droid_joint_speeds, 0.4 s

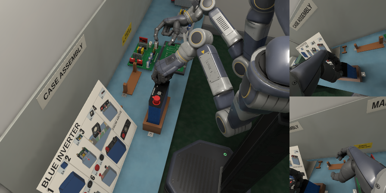R joints 11 -4 29 114 56 -84 1, 410 -232 253, 20 74 -64, 97 -25 0, 50, tips 15 14 124, 24 79 125, 6 80 125, -10 40 66, -21 39 60. L joints -82 22 28 96 -49 -103 64, 361 -51 202, 0 1 -100, -90 -44 0, 18, tips 16 -31 124, 24 -63 125, 6 -65 125, -10 -40 62, -21 -39 55. Torso joints 687. Base. Camera 253 622 950, 16 -59 -79, -96 -29 2

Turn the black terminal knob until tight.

[0.00, 0.01, 0.00, -0.01, 0.00, 0.00, 0.00, 0.48, 0.000, 0.000, 0.000, 0.000, 0.000, 0.000, 0.000, 0.000, 0.000, 0.000, 0.000, 0.000, 0.000, 0.000, 0.000, 0.34, -0.54, 0.01, 0.59, 1.26, 0.77, -1.82, 0.96, 0.000, 0.000, 0.000, 0.000, 0.000, 0.000, 0.000, 0.000, 0.000, 0.000, -0.002, -0.008, 0.000, -0.003, -0.006, 0.000, 0.000, 0.000, 0.000]
